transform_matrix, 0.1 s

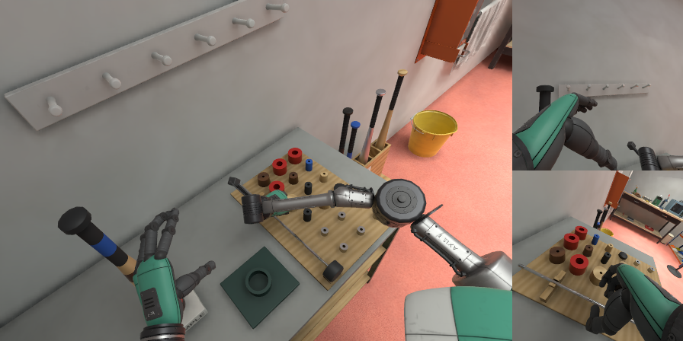R 672 -109 83, 26 1 -97, 1 -100 0, 22, tips 16 21 106, 17 73 107, 6 44 74, -10 40 66, -22 40 60. L 541 161 412, 55 -71 -44, -66 -5 -75, 96, tips 15 12 123, 21 -106 124, 4 -106 125, -13 -107 122, -28 -104 102. Base. Camera 265 175 839, 57 -35 -75, -63 -77 -11
right matrix: 0.965 0.009 0.261 0.672 0.008 -1.000 0.007 -0.109 0.261 -0.005 -0.965 0.083; gripper: 0.022; thumb: 0.016 0.021 0.106; index: 0.017 0.073 0.107; middle: 0.006 0.044 0.074; ring: -0.010 0.040 0.066; little: -0.022 0.040 0.060
left matrix: -0.513 -0.662 0.547 0.541 -0.699 -0.048 -0.714 0.161 0.499 -0.748 -0.438 0.412; gripper: 0.096; thumb: 0.015 0.012 0.123; index: 0.021 -0.106 0.124; middle: 0.004 -0.106 0.125; ring: -0.013 -0.107 0.122; little: -0.028 -0.104 0.102
base: 0.000 0.000 0.000

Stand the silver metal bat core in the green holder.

right matrix: 0.965 0.001 0.261 0.671 -0.001 -1.000 0.005 -0.111 0.261 -0.005 -0.965 0.069; gripper: 0.016; thumb: 0.017 0.026 0.106; index: 0.018 0.068 0.107; little: -0.021 0.039 0.059
